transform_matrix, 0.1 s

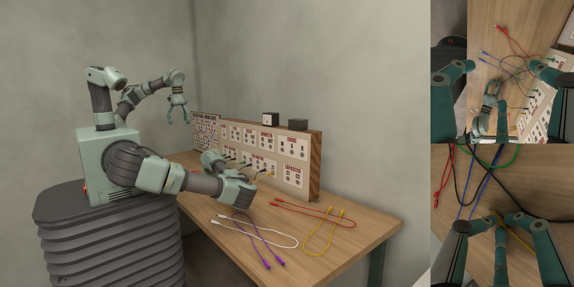R 472 126 834, 23 59 -78, -28 -73 -63, 15, tips 0 -17 146, 14 4 145, -14 4 145. L 444 340 1150, 5 4 -100, 74 67 7, 96, tips 0 56 147, 48 -28 147, -48 -28 146. Base. Camera -70 -883 1330, 49 84 -24, 85 -52 -6
right matrix: 0.934 -0.277 0.227 0.472 -0.358 -0.726 0.587 0.126 0.002 -0.630 -0.777 0.834; gripper: 0.015; thumb: 0.000 -0.017 0.146; index: 0.014 0.004 0.145; middle: -0.014 0.004 0.145
left matrix: -0.669 0.742 0.054 0.444 0.744 0.667 0.044 0.340 -0.004 0.070 -0.998 1.150; gripper: 0.096; thumb: 0.000 0.056 0.147; index: 0.048 -0.028 0.147; middle: -0.048 -0.028 0.146
base: 0.000 0.000 0.000

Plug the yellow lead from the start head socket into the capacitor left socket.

right matrix: 0.933 -0.280 0.224 0.472 -0.359 -0.729 0.583 0.126 0.000 -0.625 -0.781 0.828; gripper: 0.020; thumb: 0.000 -0.017 0.147; index: 0.015 0.011 0.147; middle: -0.016 0.010 0.147
left matrix: -0.669 0.741 0.053 0.445 0.743 0.668 0.043 0.341 -0.004 0.068 -0.998 1.149; thumb: 0.000 0.055 0.146; index: 0.049 -0.029 0.146; middle: -0.048 -0.027 0.147
